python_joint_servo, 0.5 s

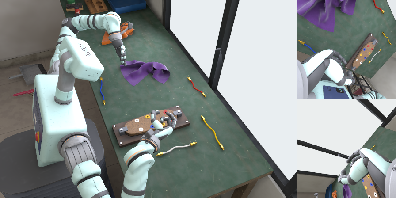R joints 18 73 57 133 -93 67 -72, 424 -269 351, 28 94 20, 89 -17 -43, 15, tips 14 20 91, 14 58 91, 5 37 62. L joints 78 93 -26 121 -66 87 -67, 425 145 239, -10 -98 -15, -8 -14 99, 14, tips 14 -20 91, 14 -59 91, 5 -37 63. Torso joints 99. Base. Camera 149 -820 1084, 25 62 -74, 93 -38 0
right.servo_j([0.317, 1.279, 0.989, 2.316, -1.631, 1.174, -1.260])
right.gripper.move(0.015)
right.move_thumb(0.014, 0.020, 0.091)
right.move_index(0.014, 0.058, 0.091)
right.move_middle(0.005, 0.037, 0.062)
left.servo_j([1.367, 1.628, -0.452, 2.120, -1.150, 1.522, -1.169])
left.gripper.move(0.014)
left.move_thumb(0.014, -0.020, 0.091)
left.move_index(0.014, -0.059, 0.091)
left.move_middle(0.005, -0.037, 0.063)
torso.move(0.099)
base.move(0.000, 0.000, 0.000)

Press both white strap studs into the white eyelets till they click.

right.servo_j([0.364, 1.377, 0.774, 2.284, -1.553, 1.144, -0.708])
right.move_index(0.014, 0.058, 0.092)
left.servo_j([1.652, 1.466, -0.607, 2.067, -1.286, 1.768, -0.696])
left.gripper.move(0.015)
left.move_index(0.014, -0.059, 0.092)
